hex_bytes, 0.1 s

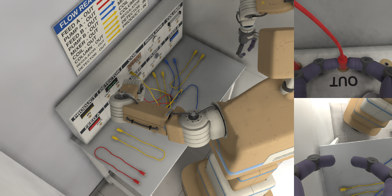R 366 1159 883, 14 98 -15, -73 0 -68, 22, tips 0 -20 130, 0 19 130. L -234 1356 767, -39 87 31, -62 0 -78, 8, tips 0 12 129, 0 -12 130. Base. Camera 1390, -7 86 50, 100 9 0

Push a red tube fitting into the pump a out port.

800800800800800800D1B8008008008008008008128017F6800800800FFF80083982C8007B3857800800800
